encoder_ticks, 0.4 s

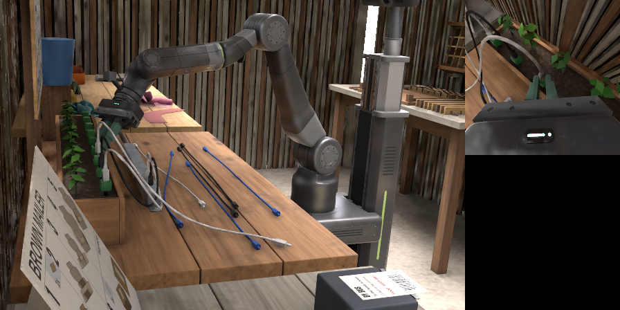R joints -14 38 58 31 47 -45, 743 198 949, 50 51 -70, 71 -70 -1, 12. Torso joints 277. Base. Camera 843 1543 1275, -30 -92 -25, -95 30 5
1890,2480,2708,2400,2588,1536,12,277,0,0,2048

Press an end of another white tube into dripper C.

1890,2490,2724,2408,2567,1520,0,277,0,0,2048
